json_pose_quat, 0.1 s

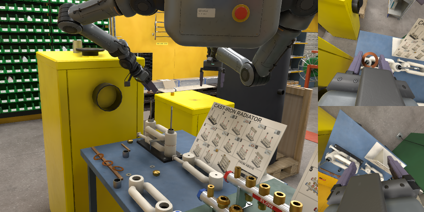R 535 6 347, 0 0 -100, 0 -100 0, 94. L 492 313 311, 45 -50 -74, -75 -66 0, 49. Base. Camera -940 15 608, 95 17 -26, 18 -98 3
{"right": {"position": [0.535, 0.006, 0.347], "rotation": [0.000, 1.000, 0.000, 0.000], "gripper": 0.094}, "left": {"position": [0.492, 0.313, 0.311], "rotation": [0.146, 0.851, -0.383, 0.328], "gripper": 0.049}, "base": [0.000, 0.000, 0.000]}

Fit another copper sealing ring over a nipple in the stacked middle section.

{"right": {"position": [0.535, 0.006, 0.348]}, "left": {"position": [0.494, 0.312, 0.294], "rotation": [0.145, 0.851, -0.383, 0.328], "gripper": 0.046}}
